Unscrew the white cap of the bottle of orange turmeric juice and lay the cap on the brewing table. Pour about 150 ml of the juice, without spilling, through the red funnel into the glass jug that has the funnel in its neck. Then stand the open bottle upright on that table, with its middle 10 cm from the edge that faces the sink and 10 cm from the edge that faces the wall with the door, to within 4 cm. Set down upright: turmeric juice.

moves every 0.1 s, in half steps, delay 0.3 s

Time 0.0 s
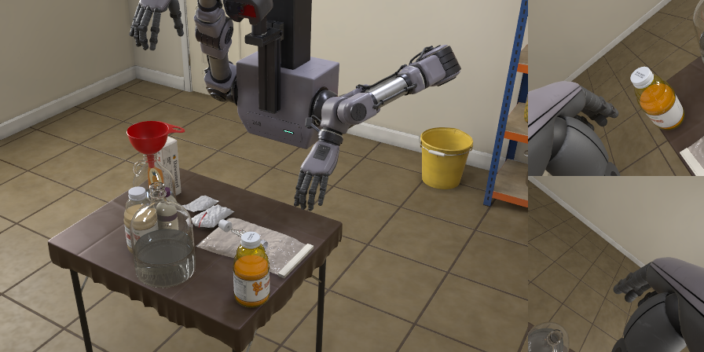C529 R437617645500600500445500416096t515488623i526605624m505606625r484606622l460602603e462634713 L528714619500600500554500584096t515512623i526395624m505394625r484394622l460398603e614646670

hold
R500496500e500496500 L500496500
R500482500e500482500 L500482500e500482500
R500466500e501464502 L500466500e500466500
R499452498e506446515 L500454500e499456503
R500500500e493506484 L500500500e500494496
Re497526493 Le500520500
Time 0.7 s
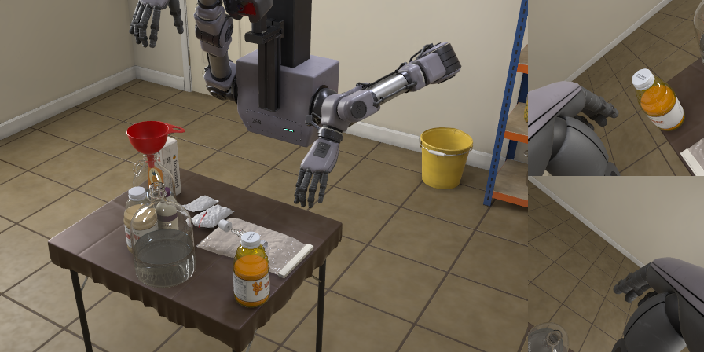C529 R437614645500600500445500416096t515488623i526605624m505606625r484606622l460602603e462630713 L528710619500600500554500584096t515512623i526395624m505394625r484394622l460398603e614642671

hold
hold
hold
hold
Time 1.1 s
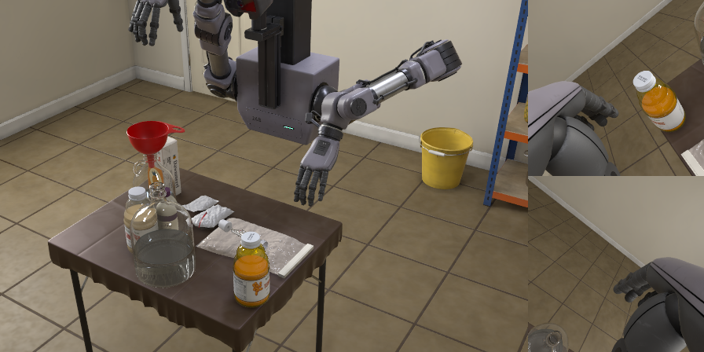C529 R437614646500600500445500416096t515488623i526605624m505606625r484606622l460602603e462630713 L528710619500600500554500584096t515512623i526395624m505394625r484394622l460398603e614642671

B499503502
B496513507
B491525514
B486537521
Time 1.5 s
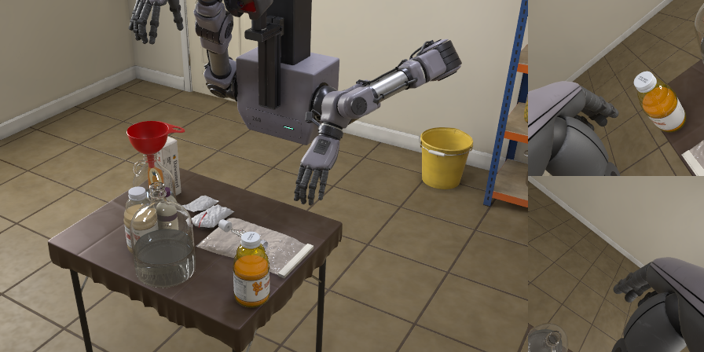C529 R438614645500600500446500416096t515488623i526605624m505606625r484606622l460602603e463630713 L528710619500600500554500584096t515512623i526395624m505394625r484394622l460398603e615642671

B483547526
B480554530
B479558532
B477560534
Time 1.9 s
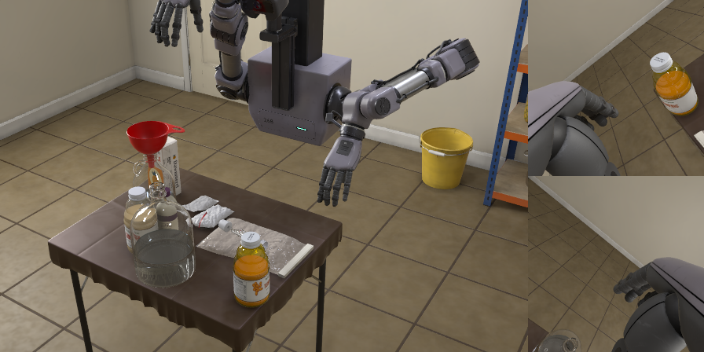C529 R459614638500600500451500413096t515488623i526605624m505606625r484606622l460602603e480630707 L551710617500600500549500587096t515512623i526395624m505394625r484394622l460398603e634642673

B478558533
B480553530
B483546526
B487537521
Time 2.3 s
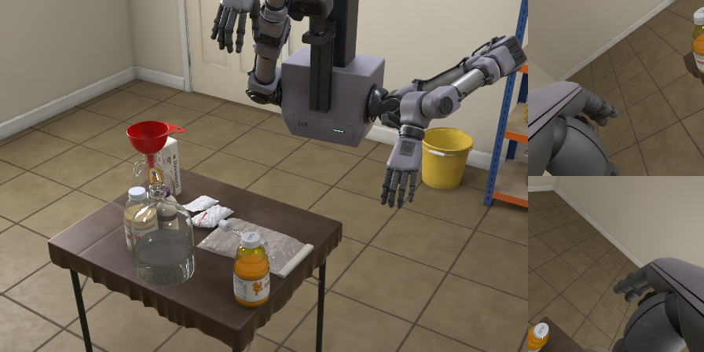C529 R501614626500600500460500408096t515488623i526605624m505606625r484606622l460602603e511630698 L595710616500600500539500592096t515512623i526395624m505394625r484394622l460398603e667643680

B491526515
B495514508
hold
hold
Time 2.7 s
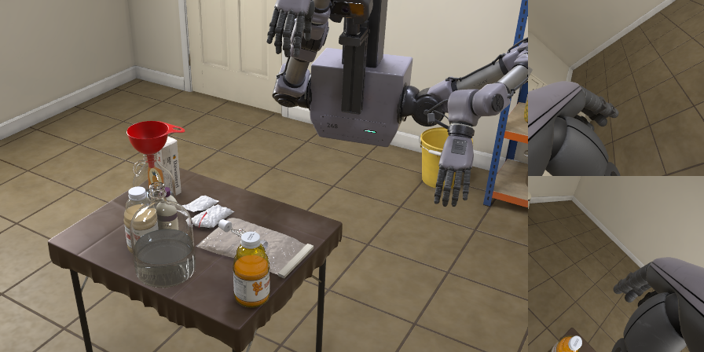C529 R523614622500600500465500406096t515488623i526605624m505606625r484606622l460602603e532630694 L617709617500600500534500594096t515512623i526395624m505394625r484394622l460398603e689643686

hold
hold
hold
hold
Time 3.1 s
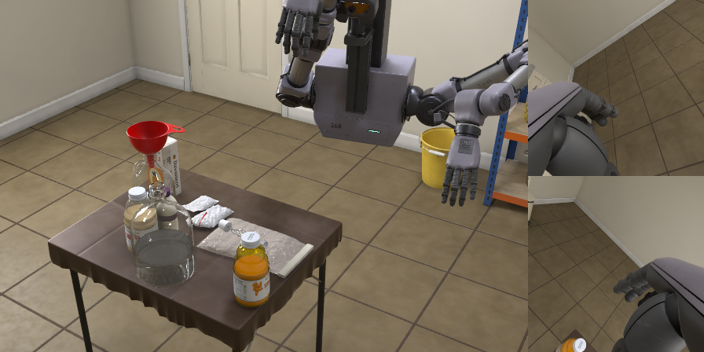C529 R523614622500600500466500406096t515488623i526605624m505606625r484606622l460602603e532630694 L617710617500600500534500594096t515512623i526395624m505394625r484394622l460398603e690642686

hold
R500496500e500496500 L500496500
R500484500e500482500 L500482500e500482500
R500466500e501462506 L500466500e500466500
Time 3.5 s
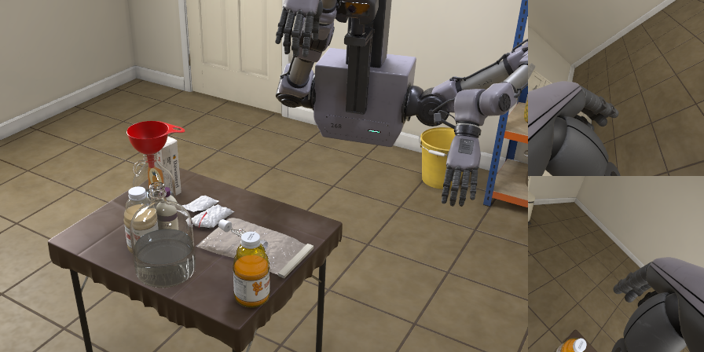C529 R523614622500600500466500406096t515488623i526605624m505606625r484606622l460602603e532630694 L618710617500600500534500594096t515512623i526395624m505394625r484394622l460398603e690642686

R500450500e504446514 L500452500e499456503
R500500500e495510478 L500500500e500494496
Re499526492 Le500520500
hold
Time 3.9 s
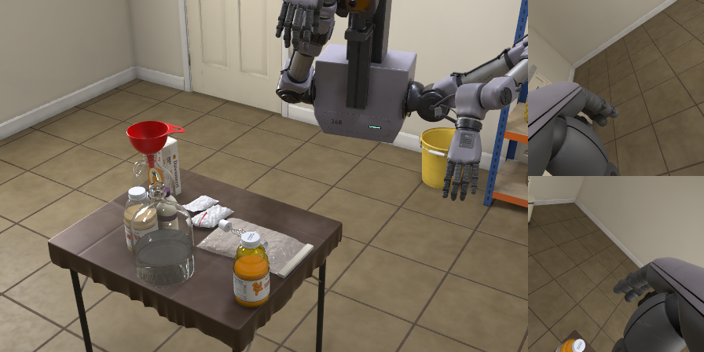C529 R523607622500600500466500406096t515488623i526605624m505606625r484606622l460602603e533622695 L618703617500600500534500594096t515512623i526395624m505394625r484394622l460398603e690636687

hold
hold
hold
Lt500501500i500498499m500499500
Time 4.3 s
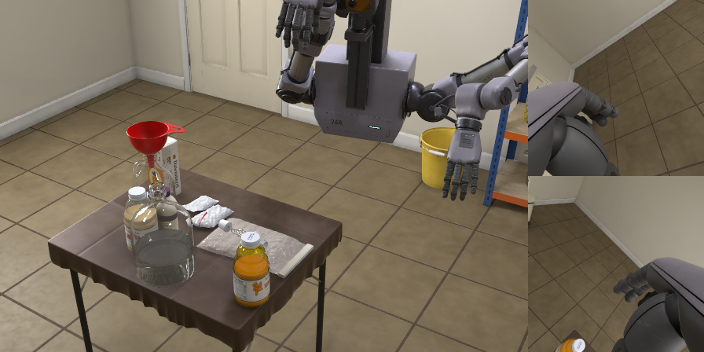C529 R523610622500600500466500406096t515488623i526605624m505606625r484606622l460602603e533626694 L618706617500600500534500594096t515512623i526395624m505394625r484394622l460398603e690639687

Lt500508497i501490495m500494497r500497499l500499500
Lt500517491i502480488m500487492r499489494l499494496
Lt500521487i503475482m500480486r498481487l498489492
Lt500517488i502480483m500480484r498480485l496482485
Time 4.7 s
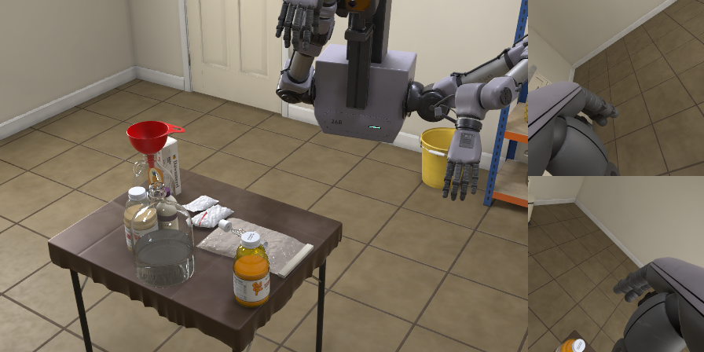C529 R523610622500600500466500406096t515488623i526605624m505606625r484606622l460602603e533626694 L618706617500600500534500594096t515517621i526391623m505390624r484392621l460398603e690639687

Lr499488489l496483484
Lt500504496m500493494r499494494
Lr499495495
Lm500499499l499497495
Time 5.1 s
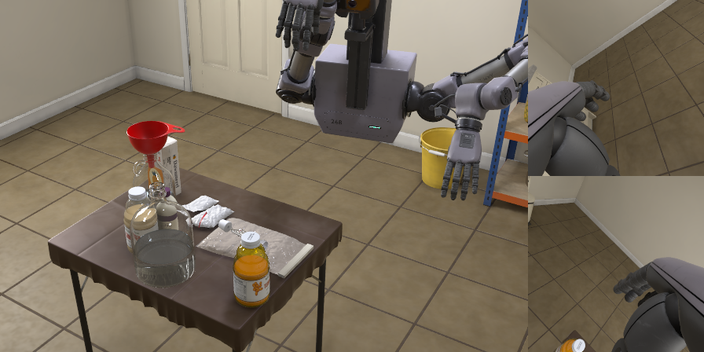C529 R523610622500600500466500406096t515488623i526605624m505606625r484606622l460602603e533626694 L618706617500600500534500594096t515536609i529369606m505369608r482372606l456381590e690639687

Lr500498498
hold
Rr501487501l501497502
Rr503461494l505476506
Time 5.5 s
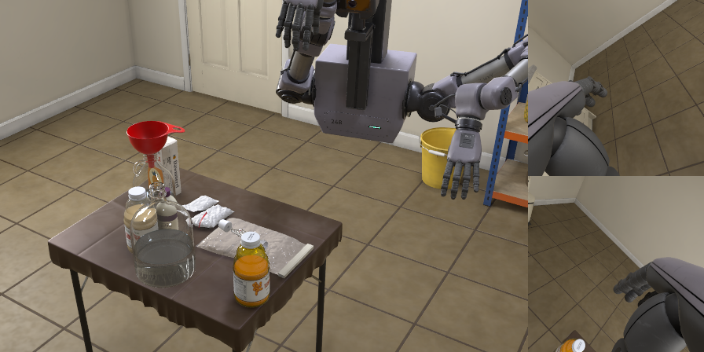C529 R523610622500600500466500406096t515488623i526605624m505606625r484606622l460602603e533626694 L618706617500600500534500594096t515538607i529367604m505367605r481367602l455377584e690639687

Rr505440468l511445493
Rr503451451l512441464
Rr501477454l506465452
Rl501492467
Rl500501489
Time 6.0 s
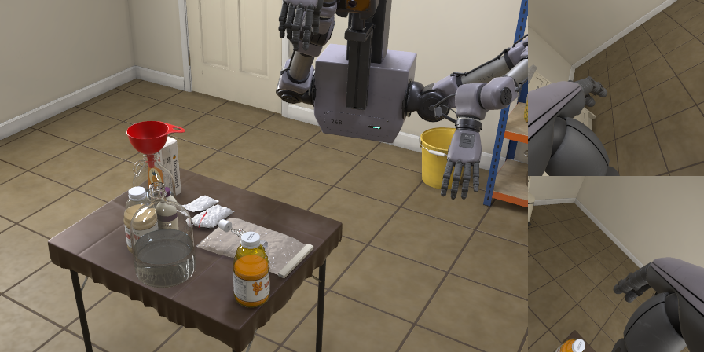C529 R523610622500600500466500406096t515488623i526605624m505606625r489544591l472545594e533626694 L618706617500600500534500594096t515538607i529367604m505367605r481367602l455377584e690639687

Rl500501496
L498500501501500502500
L494500501502498505500
L488500503505496511500
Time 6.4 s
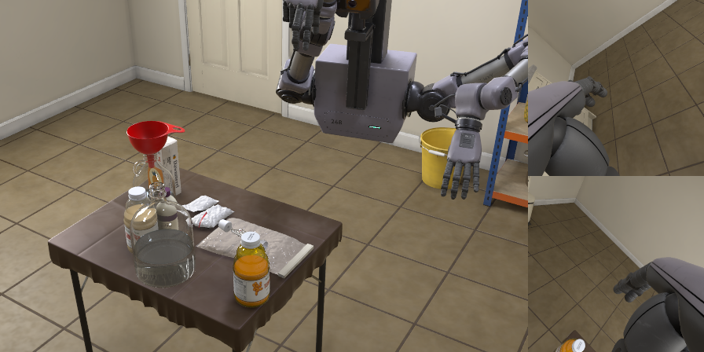C529 R523610622500600500466500406096t515488623i526605624m505606625r489540567l473537562e533626694 L618706617500600500534500594096t515538607i529367604m505367605r481367602l455377584e690639687

L478498505506496519500
L468496507510494528500
L463494510515490535500
L457488510519488542500
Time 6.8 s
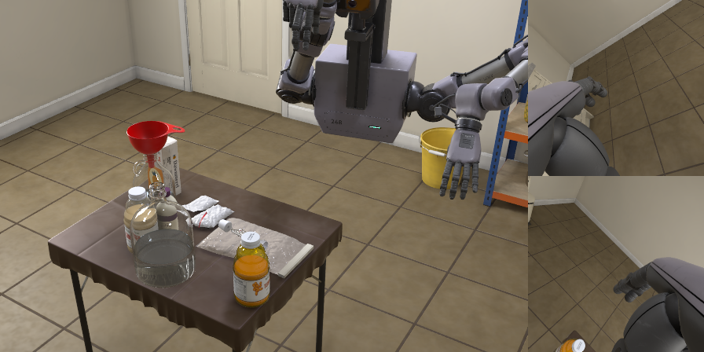C529 R523610622500600500466500406096t515488623i526605624m505606625r489539567l473537559e533626694 L616706618494600503532500595096t515538607i529367604m505367605r481367602l455377584e691641686

L449482509523486551500
L447472508528484558500
L448462506532482562500
L451452502537480569500
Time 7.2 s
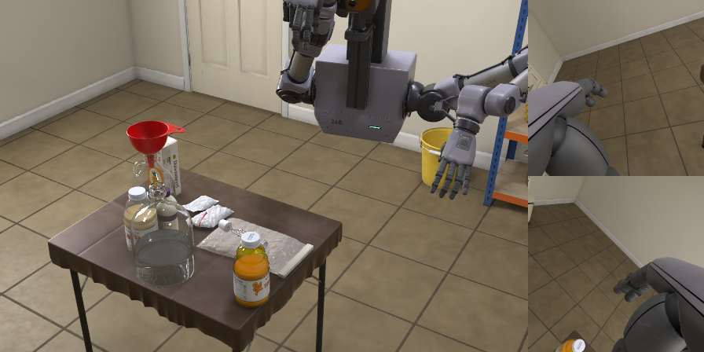C529 R523610622500600500466500406096t515488623i526605624m505606625r489539567l473537559e533626694 L606703620466593512526496597096t515538607i529367604m505367605r481367602l455377584e696649683

L459444496541478574500
L468434488547478578500
L481428478555478581500
L497424464562476586500
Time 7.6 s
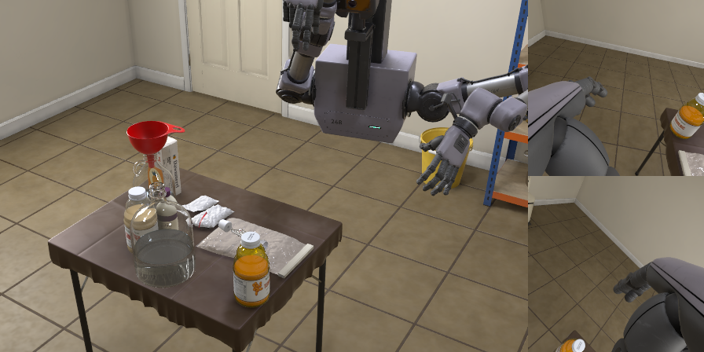C529 R523610622500600500466500406096t515488623i526605624m505606625r489539567l473537559e533626694 L593693622425561525517481597096t515538607i529367604m505367605r481367602l455377584e701665679

L516428452567476588500
L536436438575478591500
L555452426581482593500
L568476416583484594500
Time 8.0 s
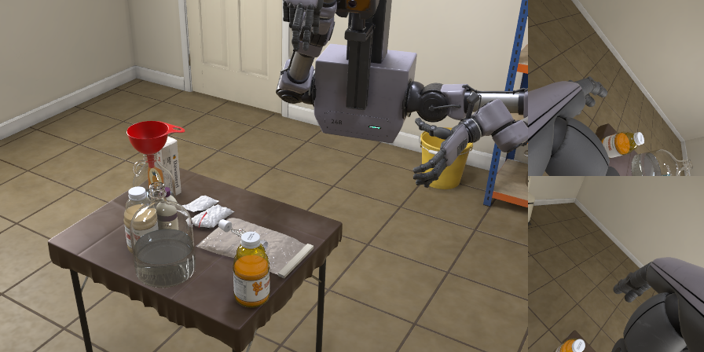C529 R523610622500600500466500406096t515488623i526605624m505606625r489539567l473537559e533626694 L590675616402496522521453586096t515538607i529367604m505367605r481367602l455377584e704686675

L577504407590488596500
L581536405593492597500
L576566405595496596500
L566594407598500599500
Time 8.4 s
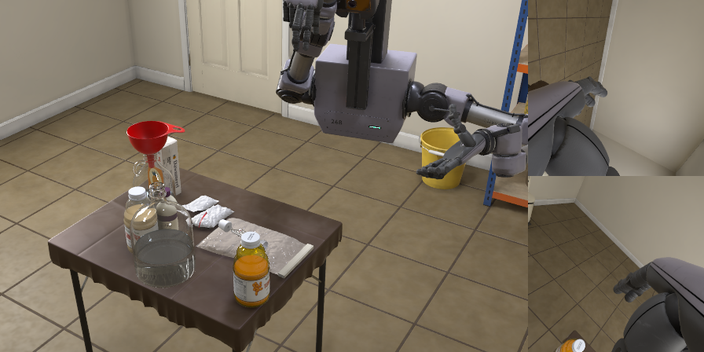C529 R524610622500600500466500406096t515488623i526605624m505606625r489539567l473537559e533626694 L604664597429431485554434552096t515538607i529367604m505367605r481367602l455377584e700713674

L544608417597504595500
L513610431590508585500
L482606438588514575500
L456606441597520571500
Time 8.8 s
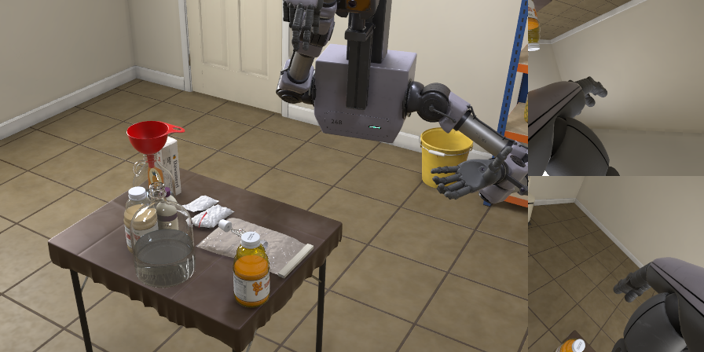C529 R524610622500600500466500406096t515488623i526605624m505606625r489539567l473537559e532626694 L621680575484431429593466513096t515538607i529367604m505367605r481367602l455377584e688739676

L436608443608526572500
L430606450616526574500
L436598463614522570500
L446584476604516563500
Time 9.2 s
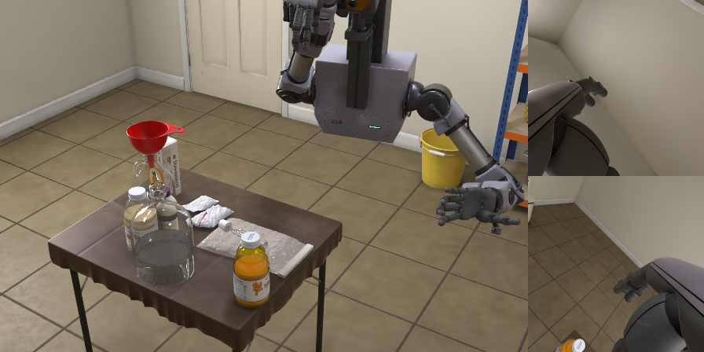C529 R523610622500600500466500406096t515488623i526605624m505606625r489539567l473537559e532626693 L616706561498490401598520496096t515538607i529367604m505367605r481367602l455377584e669753670

L452572486600510559500
L452564495596506554500
L452550501589504548500
L449542507587502545500
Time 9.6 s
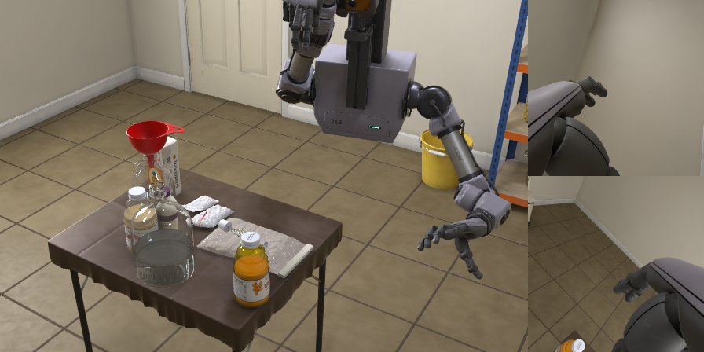C529 R524610622500600500466500406096t515488623i526605624m505606625r489539567l473537559e532626693 L602729554471558424576562519096t515538607i529367604m505367605r481367602l455377584e655754660

L448534510584502542500
L442526512580502539500
L436518513578502538500
L429512514572504534500
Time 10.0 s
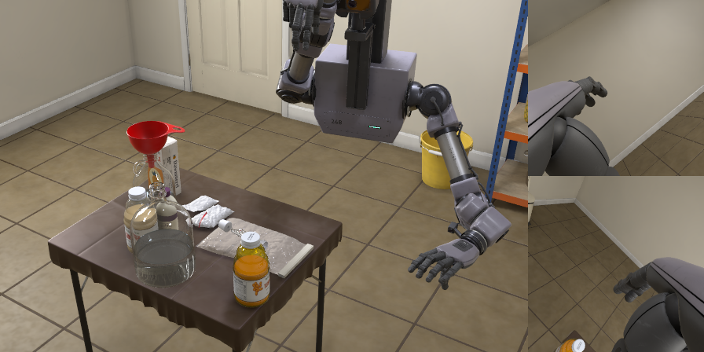C529 R523610622500600500466500406096t515488623i526605624m505606625r489539567l473537559e532626693 L588741558441578480552557564096t515538607i529367604m505367605r481367602l455377584e645752654

L420510516570506535500
L411504517564506535500
L407500517554506533500
L408498514544506531500
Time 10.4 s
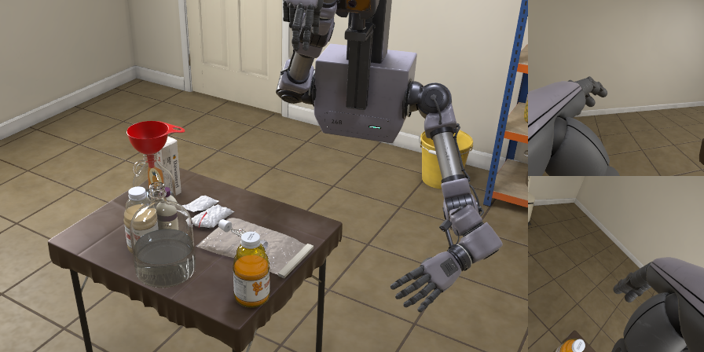C529 R524610622500600500466500406096t515488623i526605624m505606625r489539567l473537559e532626693 L574744562424562518544530585096t515538607i529367604m505367605r481367602l455377584e634749649

L415498511534506527500
L430498509522504521500
L444498507516502517500
L459498507512500512500
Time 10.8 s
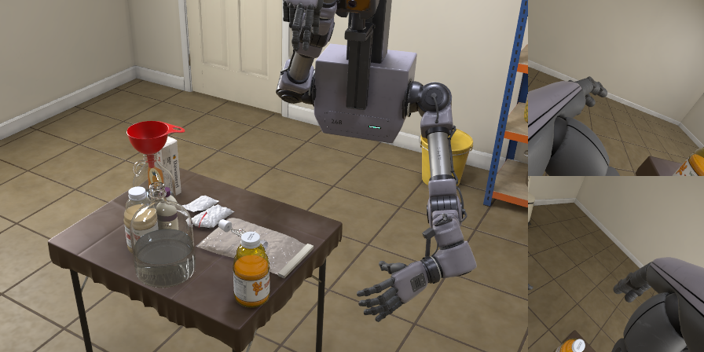C529 R523610622500600500466500406096t515488623i526605624m505606625r489539567l473537559e532626693 L554742566414531540544506590096t515538607i529367604m505367605r481367602l455377584e621748647

L474498505508500508500
L486500502506500504500
L496500500503500501500
hold
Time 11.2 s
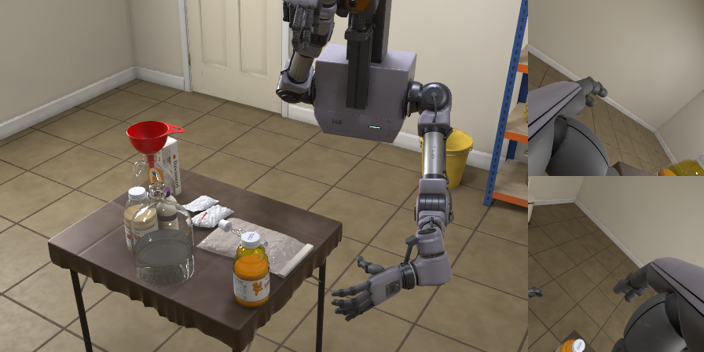C529 R523610622500600500466500406096t515488623i526605624m505606625r489539567l473537559e532626693 L543741568412515545545501589096t515538607i529367604m505367605r481367602l455377584e615747647

hold
R492510492502500499500t500501500i500499500m500499500 L490504507i500502502m500501501r500501501l501502503
R483524481504500498500t500504501i500496501m500495500 L475508513t500497502i499506505m500505504r500504504l501505506
R470546467508500499500t500507501i499493501m500492500 L451516524503502501500t500496502i499506505m500505504r501505505
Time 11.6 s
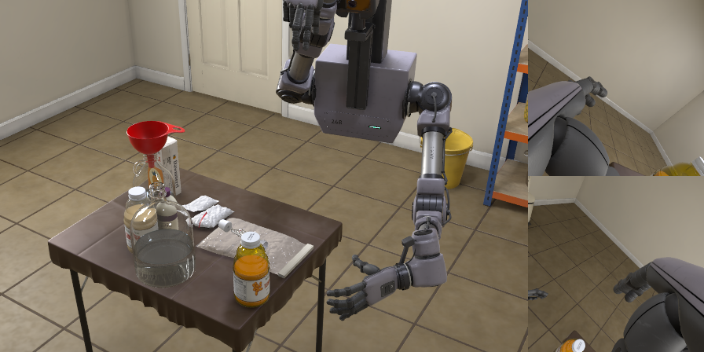C529 R523610622500600500466500406096t515488623i526605624m505606625r489539567l473537559e532626693 L542741568412514545545500589096t515538607i529367604m505367605r481367602l455377584e615747647

R464562457513500499500t500508501i499491501m500490500 L433522532t500495503i499506505m500505505r501504504
R456578449513500499500t500507500i499490500m500490500 L421526539t500495504i499505504m500504504r501505504
R456582449513500499500t500505500i500496500m500495500 L418526543500498500500m500504504r500504504
R457586451513500499500t500505500i500497500m500496500 L422520541497498499500t500494504i500503501m500502500
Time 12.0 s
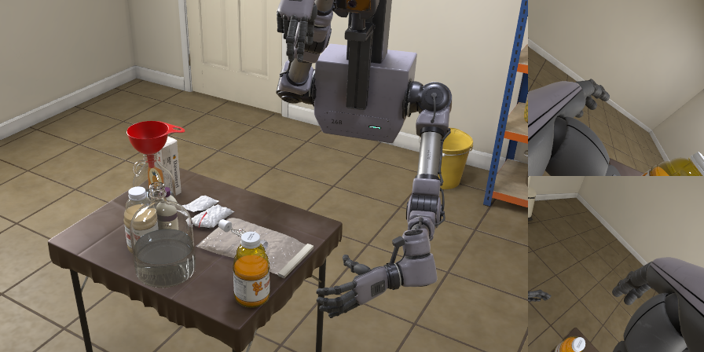C529 R518619616501600506466506406088t515495624i525597626m505598625r489539567l473537559e529630689 L532744573412513546546499589096t515533610i528374610m505372610r482372606l457382590e609749651

R459584457511500500500t500506501m500497500r500501499 L429514538t500499500i500500501m500501501r500501501
R463590455508500499500t500515501i500493501m500492500r500500498l500500498 L445510529497500499500t500501500m500501501r500501500
R467590460506498499500t500501500i500499500m500499500r500501500l500500501 L464502518
R470592463505498502500t500505500i500498500m500498500r500500499l500501500 L484500509t500501500
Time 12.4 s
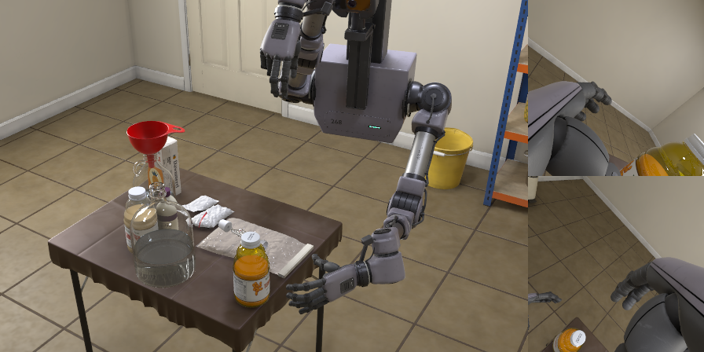C529 R509637606502599515466515407075t515502624i525591626m505591625r489540566l473537559e524642679 L516749582412514545545500589096t515528613i528378613m505375612r482376610l457382590e597752659

R472596466t500494499i500503499m500503500r500500501l500500501
R476598471
R479600477496498502500
R483602486490498502500m500501500
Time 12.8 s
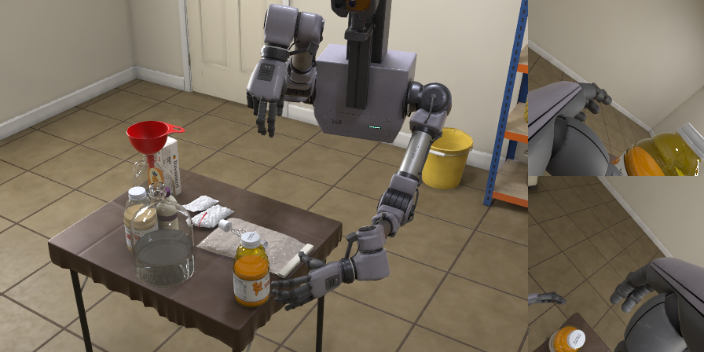C529 R502657598502598519467518407066t515508625i524589626m505588625r489540565l473538559e520660669 L511749584412514545545500589096t515530612i528377613m505376614r482376610l457382590e593752661

R486602493487500499500
R487606499487502499500
R484604503485502500500
R480602504487502499500
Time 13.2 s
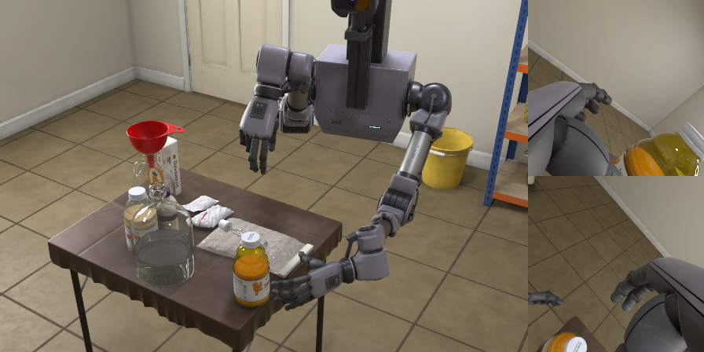C529 R498679594501599512467512406072t515503624i525591625m505590625r489540566l473538560e519687664 L511749584412514545545500589096t515530612i528377613m505376614r482376610l457382590e593752661

R478604505489502500500
R477600503494502501500
R479592503496500502500
R486566502
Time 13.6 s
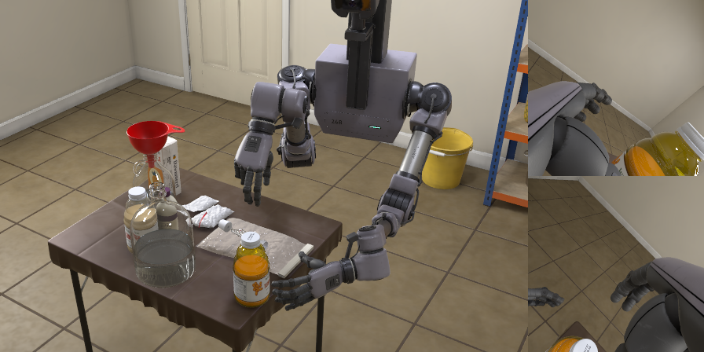C529 R494702595501600502466502406072t515503624i525591625m505590625r489540566l473538560e522712666 L511749584412514545546500589096t515530612i528377613m505376614r482376610l457382590e593752661

R489544500499500503500
R495520498
hold
hold
